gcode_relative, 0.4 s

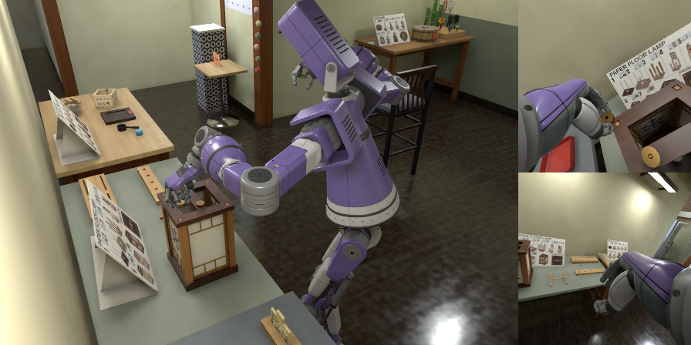R 288 -402 490, 17 38 -91, 95 19 26, 38, tips 15 20 124, 23 73 126, 6 73 125, -10 40 66. L 390 402 358, 2 -3 -100, -61 -80 1, 19, tips 15 -29 124, 24 -64 126, 7 -62 125, -10 -43 56. Base. Camera -284 1276 1095, 36 -78 -51, -91 -41 -2

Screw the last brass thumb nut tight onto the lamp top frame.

T1 G91 G1 X0.0 Y0.0 Z0.0 A0.0 B0.0 C0.0 S38.4
T2 G91 G1 X35.8 Y-85.9 Z-0.2 A-0.3 B-0.5 C11.9 S3.8
